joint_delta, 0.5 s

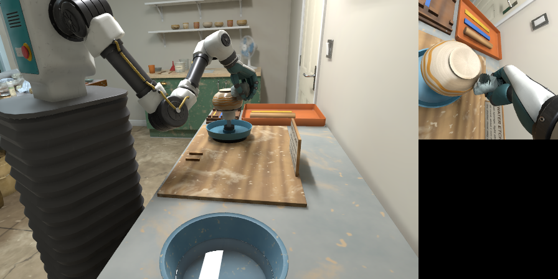R joints 18 23 114 5 -100 1, 461 -388 194, -10 -29 -95, 99 -11 -7, 0, tips 15 47 121, 22 59 125, 4 55 125, -13 51 122, -28 54 109. Torso joints 449. Base. Camera -405 -890 412, 73 58 -36, 60 -80 -5

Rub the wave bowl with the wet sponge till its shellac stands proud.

R480531512547499542500t504518491i498484494m501493497 B500500500
